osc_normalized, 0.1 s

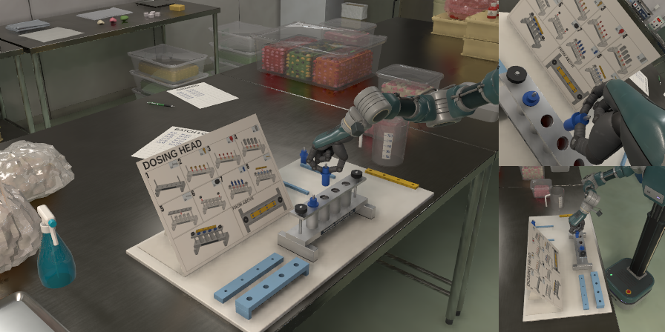R 527 -145 181, 0 1 -100, 100 -10 0, 5, tips 18 32 106, 19 60 109, 7 44 63, -10 42 56, -22 42 51. Base. Camera 413 1161 861, 21 -87 -45, -97 -23 -1

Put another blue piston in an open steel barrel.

[-0.008, 0.053, -0.004, 0.000, 0.000, 0.000, 1.00, 0.000, 0.000, 0.000, 0.000, 0.000, 0.000, 0.000, 0.000, 0.000, 0.000, 0.000, 0.000, 0.000, 0.000, 0.000, 0.000, 0.000, 0.000]
